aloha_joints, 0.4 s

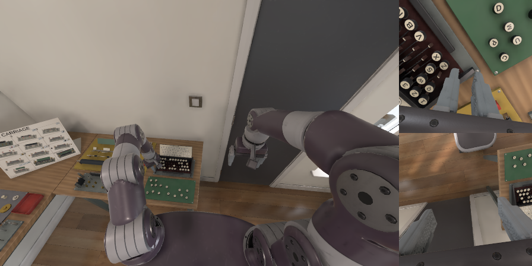R joints -11 -5 6 124 0 55 11, 321 -139 442, 0 0 -100, 0 100 0, 94. L joints 22 61 26 72 1 21 22, 459 344 61, 0 -1 -100, -70 71 0, 22. Torso joints 862. Base. Camera 20 8 929, 67 6 -74, 9 -100 0
[0.376, 1.071, 0.452, 1.258, 0.018, 0.362, 0.385, 0.23, -0.188, -0.090, 0.109, 2.165, 0.000, 0.958, 0.188, 1.00, 0.862, 0.000, 0.000, 0.000]

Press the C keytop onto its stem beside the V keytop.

[0.473, 1.030, 0.543, 1.368, 0.034, 0.205, 1.158, 0.23, -0.188, -0.089, 0.109, 2.165, 0.000, 0.957, 0.188, 1.00, 0.862, 0.000, 0.000, 0.000]
